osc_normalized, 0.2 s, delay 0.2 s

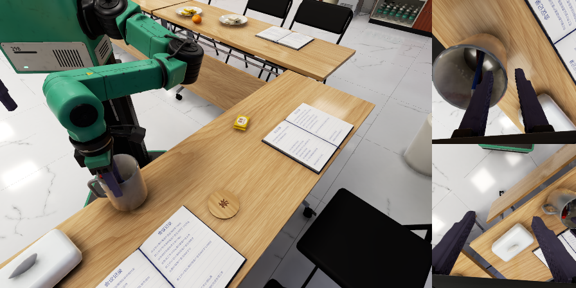R 391 5 1052, 0 0 -100, 0 100 0, 80. L 472 232 876, -1 0 -100, 97 25 -1, 30. Camera 788 441 1337, -69 4 -72, 5 100 1

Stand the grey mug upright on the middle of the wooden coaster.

[0.000, 0.000, 0.000, 0.000, 0.000, 0.000, -1.00, -0.001, 0.001, -0.056, 0.000, 0.000, 0.000, 0.24]
